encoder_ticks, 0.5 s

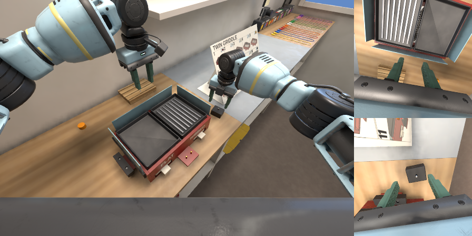R joints 92 19 -78 52 75 -87 -113, 628 -197 75, 1 0 -100, -57 -82 -1, 69. L joints 108 21 -78 78 89 -103 103, 545 112 252, 1 1 -100, -72 69 0, 44. Torso joints 481. Base. Head 0 50. Camera 137 0 548, 64 0 -77, 0 -100 0
3100,2266,1162,2639,2902,1053,758,69,3282,2288,1161,2931,3059,874,3215,44,481,0,0,2048,2048,2619

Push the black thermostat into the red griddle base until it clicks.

3050,2265,1162,2617,2883,1102,753,69,3281,2288,1161,2930,3059,874,3215,44,481,0,0,2048,2047,2619
